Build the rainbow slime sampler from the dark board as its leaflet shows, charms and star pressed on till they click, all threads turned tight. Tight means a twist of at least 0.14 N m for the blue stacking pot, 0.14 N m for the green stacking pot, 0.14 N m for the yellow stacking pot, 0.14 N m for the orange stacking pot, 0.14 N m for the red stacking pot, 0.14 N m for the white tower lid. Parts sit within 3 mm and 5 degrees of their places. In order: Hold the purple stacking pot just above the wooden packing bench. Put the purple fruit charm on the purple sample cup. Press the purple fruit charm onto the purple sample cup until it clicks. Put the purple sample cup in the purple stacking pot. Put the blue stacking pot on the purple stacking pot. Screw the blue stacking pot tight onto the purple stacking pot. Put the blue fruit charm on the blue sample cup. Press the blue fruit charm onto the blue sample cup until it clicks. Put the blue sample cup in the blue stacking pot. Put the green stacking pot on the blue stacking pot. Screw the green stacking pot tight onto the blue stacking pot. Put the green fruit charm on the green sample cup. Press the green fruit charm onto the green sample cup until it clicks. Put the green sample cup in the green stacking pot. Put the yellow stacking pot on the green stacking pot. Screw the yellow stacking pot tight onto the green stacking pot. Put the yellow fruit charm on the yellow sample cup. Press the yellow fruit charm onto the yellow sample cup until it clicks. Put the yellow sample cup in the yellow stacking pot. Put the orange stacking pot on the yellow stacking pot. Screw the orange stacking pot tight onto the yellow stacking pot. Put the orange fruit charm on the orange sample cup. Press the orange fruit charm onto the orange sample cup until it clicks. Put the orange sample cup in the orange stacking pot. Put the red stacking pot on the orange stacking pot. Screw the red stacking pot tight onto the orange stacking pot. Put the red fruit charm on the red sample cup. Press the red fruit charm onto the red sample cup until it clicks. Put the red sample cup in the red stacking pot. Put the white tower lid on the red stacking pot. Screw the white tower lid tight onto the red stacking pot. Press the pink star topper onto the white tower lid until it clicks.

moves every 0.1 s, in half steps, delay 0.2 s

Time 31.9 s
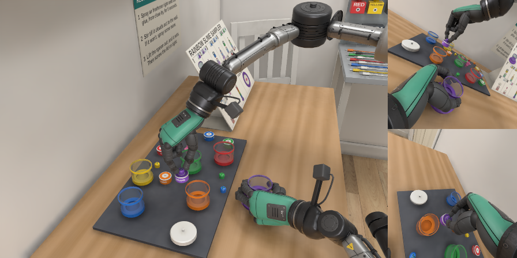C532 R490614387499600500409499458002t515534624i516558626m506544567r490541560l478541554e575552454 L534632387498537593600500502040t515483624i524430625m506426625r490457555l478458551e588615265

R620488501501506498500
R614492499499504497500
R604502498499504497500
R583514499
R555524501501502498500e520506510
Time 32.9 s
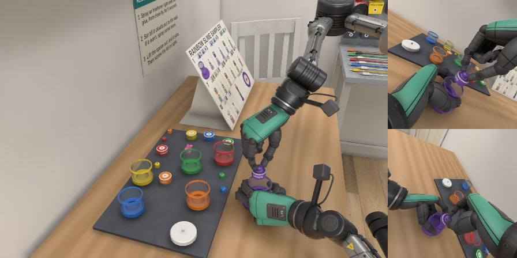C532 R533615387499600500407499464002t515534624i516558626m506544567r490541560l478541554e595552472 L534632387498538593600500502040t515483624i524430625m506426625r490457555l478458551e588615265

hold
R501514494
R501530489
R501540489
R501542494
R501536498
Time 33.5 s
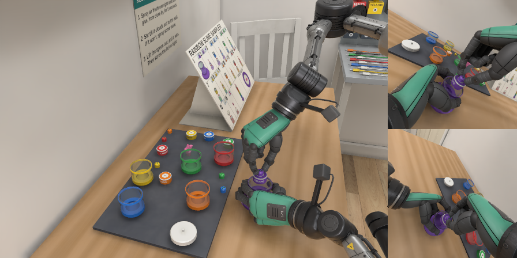C532 R534618386500600500407500464002t515534624i516558626m506544567r490541560l478541554e594553471 L534632387498538593600500502040t515483624i524430625m506426625r490457555l478458551e588615265

R501526498
R500518500
R500514500
R500508500
hold
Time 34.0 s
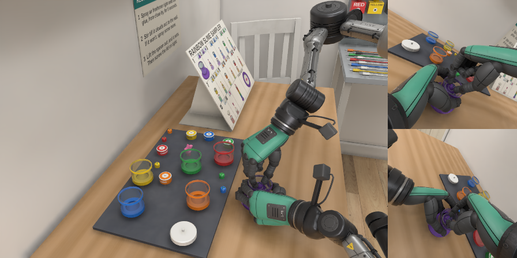C532 R534627385500600500407500464002t515534624i516558626m506544567r490541560l478541554e592557470 L534632387498538593600500502040t515483624i524430625m506426625r490457555l478458551e588615265

hold
Rt500503499i500497499
Rt500500499i500499500
Rt500499500i500501500
Rt500499500i500502500
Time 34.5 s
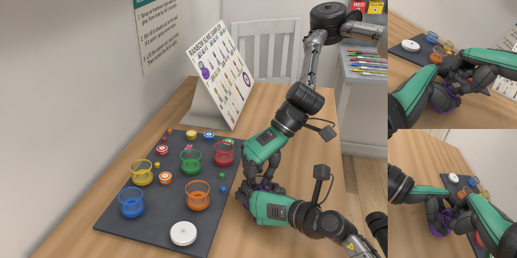C532 R534627385499600500407499464002t515534624i516558625m506544567r490541560l478541554e592557470 L534632387498538593600500502040t515483624i524430625m506426625r490457555l478458551e588615265

Rt500498500i500503500
Rt500497500i500504500
Ri499505500
Rt500496501i499506501
Ri499507501
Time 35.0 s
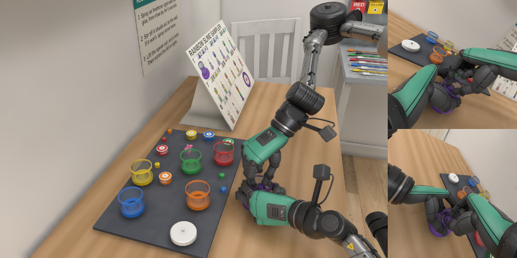C532 R534627385499600500407499464003t515533624i516557625m506544567r490541560l478541554e592557470 L534632387498538593600500502040t515483624i524430625m506426625r490457555l478458551e588615265

Rt500495501i499508502
R500490500t500494501
R500470500i499509502e501480498
R500454500t500494501i499508501
R500450500t500498500i499504500
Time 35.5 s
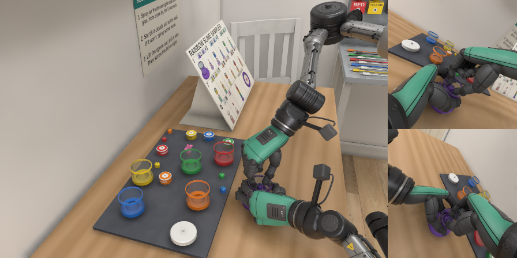C532 R534626385500600500407500464007t515531624i516561625m506544567r490541560l478541554e592557470 L534632387498538593600500502040t515483624i524430625m506426625r490457555l478458551e588615265

R500460500t500502500i500499500m500500502r500500502l500500502
R501480498t500503500i500497500m500499504
Rt500503500m500498504r500500502
R500500500i500498499m500499503r500500502l500500502
Rm500500502r500500502
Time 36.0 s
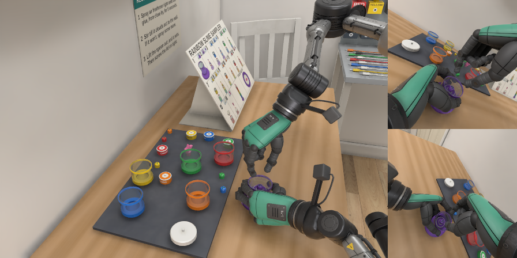C532 R534617385499600500407500464010t515529625i515565626m506543570r490541561l478541556e593553471 L534632387498538593600500502040t515483624i524430625m506426625r490457555l478458551e588616265

R496494500t500495500i500505500m500501502r500500502
R489482499501502498500t500489500i500510500r500500502l501500501
R468482497t500485500i500515500m500501502r500500502
R436492493500504500500t500483500i499517500l500499501
R406502491500506500500t500485500i499514500r500499501l500499501e449494463
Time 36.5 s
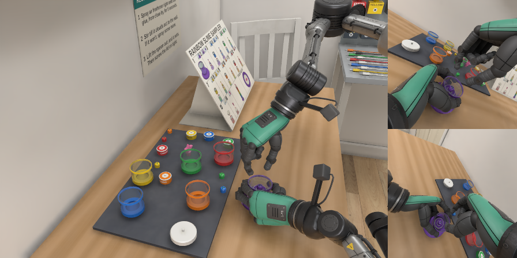C532 R532615385500600500406500465019t515523625i516571625m506543573r490541565l478541558e593552470 L534632387498538593600500502040t515483624i524430625m506426625r490457555l478458551e588616265

R387508489500508500500e439494452
R378508489500508500500e436500444
R378508489499510502500e437506438 Lt503465490m500518494
R378506489499510502500e440506432
R378506489499508502500e443512427
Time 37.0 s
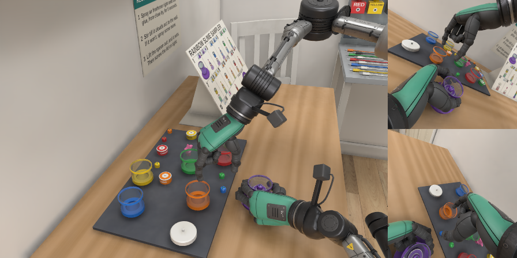C532 R506616383502600500404502470045t515505625i515588625m506543574r490540566l478539559e580551460 L534632387498538593600500502040t515483624i524430625m506426625r490457555l478458551e588616265

R376508490501508503500e444518419 Lt502473494i498515496m500514496
R376508490501508503500e449524410 Lt502476495i498514496m500513496
R381506488500508504500e452530403
R391504490500508504500e460532395 Lm500512496
R417508492501506503500
